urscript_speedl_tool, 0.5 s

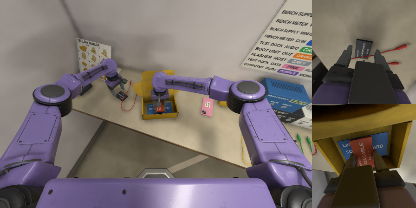R 21 619 412, 1 100 0, 100 -1 9, 53. L -260 634 535, 0 100 0, 59 0 81, 68. Base. Head 0 56. Camera 685, 0 83 56, 100 0 0

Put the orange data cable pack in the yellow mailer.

speedl(in_tool([0.000, -0.002, 0.051, 0.01, 0.00, 0.00]), a=5) # right
rq_move(136) # right
speedl(in_tool([0.000, -0.001, 0.057, 0.00, 0.00, 0.01]), a=5) # left
rq_move(70) # left
set_base([0.000, 0.000, 0.000])
set_head([0.00, 0.00])
